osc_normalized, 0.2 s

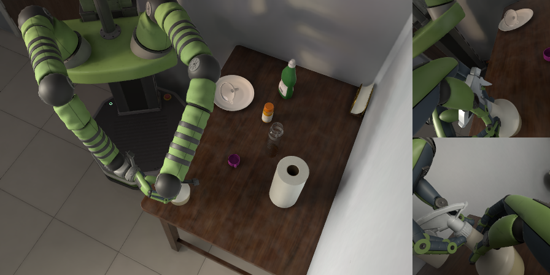R 641 201 108, 4 96 -27, 100 -2 6, 34, tips 14 15 148, 23 63 145, 6 65 145. L 642 207 152, -2 -1 -100, 100 1 -2, 29, tips 13 -15 147, 22 -58 144, 5 -60 144. Camera 1227 278 1487, -49 4 -87, 13 99 -3

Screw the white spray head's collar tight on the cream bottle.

[0.000, 0.001, 0.000, 0.000, 0.000, 0.000, 0.66, 0.000, 0.000, 0.000, 0.000, 0.000, 0.000, 0.000, 0.000, 0.000, 0.003, -0.002, -0.001, 0.000, -0.003, -0.006, 0.76, 0.000, 0.025, 0.003, 0.002, -0.016, 0.009, -0.004, -0.013, 0.006]
